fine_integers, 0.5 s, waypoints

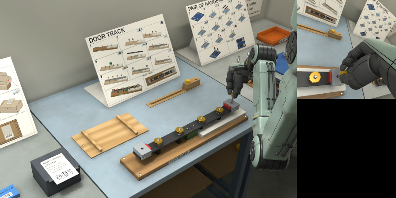R 556 -254 982, 0 0 -100, 94 -34 0, 6, tips 19 42 148, 31 66 150, 8 68 150, -14 52 68. Base. Camera -367 664 1812, 71 -41 -57, -48 -88 4
55585,-25372,98230,-25738,-18007,-68,633,1947,4172,14792,3070,6627,14968,794,6804,14961,-1405,5160,6771,0,0,0

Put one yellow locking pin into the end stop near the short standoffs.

55809,-25548,97268,-25740,-18001,-61,0,2144,5958,14209,2856,5705,14603,751,5901,14555,-1409,5168,6773,1,0,-4
